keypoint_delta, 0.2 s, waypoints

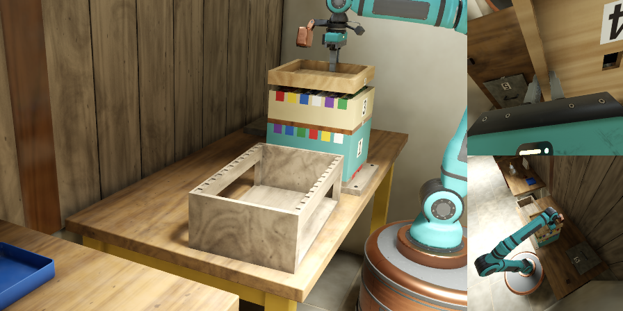R 355 261 1757, 1 100 2, -45 2 -89, 18. Camera 609, 1 32 95, 100 -3 0

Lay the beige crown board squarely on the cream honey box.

R507502494489501478505499510
